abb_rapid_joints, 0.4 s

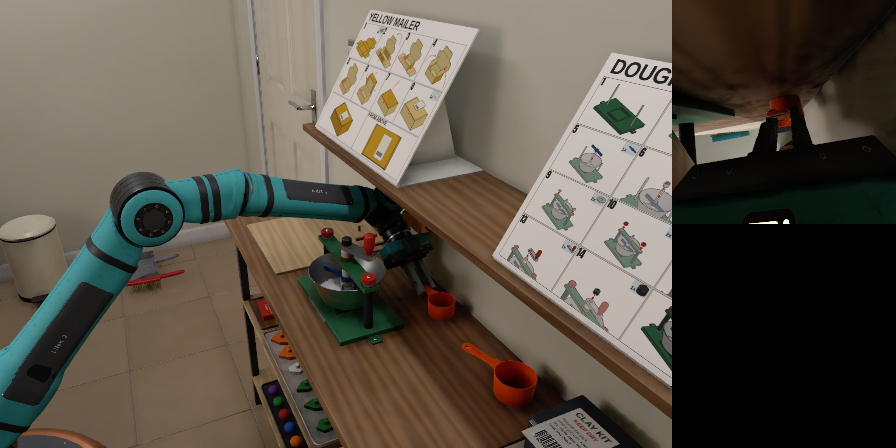R joints -13 38 70 -56 80 105, 1018 38 40, 19 -79 -58, 97 23 0, 18. Base. Camera 557 -900 722, 23 86 -45, 96 -27 -2
MoveAbsJ [-13.2,37.9,69.9,-56.0,79.6,104.8], vmax, fine, tool0;
g_MoveTo 18.0;
Set_base [0.0,0.0,0.0];

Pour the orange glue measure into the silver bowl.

MoveAbsJ [-13.2,37.9,70.0,-55.8,79.5,104.8], vmax, fine, tool0;
g_MoveTo 0.1;
